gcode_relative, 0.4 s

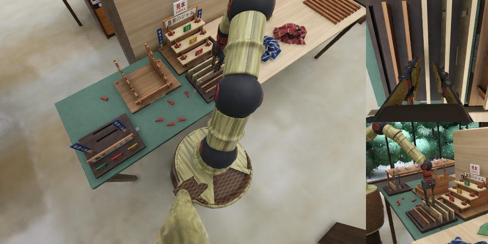R 484 -426 87, 0 1 -100, 100 0 0, 27. Base. Camera 23 154 908, 29 -20 -93, -57 -82 0

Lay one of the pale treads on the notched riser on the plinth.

G91 G1 X0.0 Y-0.4 Z-28.1 A0.1 B-0.3 C0.0 S26.9
